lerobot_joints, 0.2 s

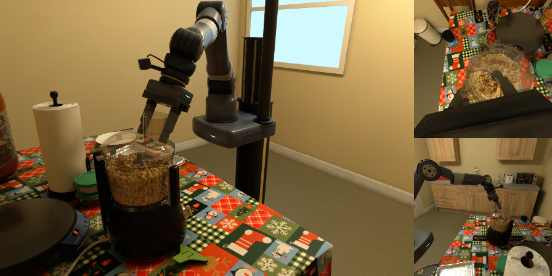R joints -41 51 47 -19 58 -149, 617 406 309, 50 6 -87, 27 -96 8, 61. Torso joints 532. Camera 914 995 535, -58 -74 -34, -79 61 0
{"j1.pos": -41.2, "j2.pos": 50.8, "j3.pos": 47.2, "j4.pos": -19.2, "j5.pos": 57.7, "j6.pos": -149.0, "grip.pos": 55, "t1.pos": 531.6}

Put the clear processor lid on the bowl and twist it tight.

{"j1.pos": -41.0, "j2.pos": 50.7, "j3.pos": 48.0, "j4.pos": -19.3, "j5.pos": 57.1, "j6.pos": -149.0, "grip.pos": 46, "t1.pos": 531.6}
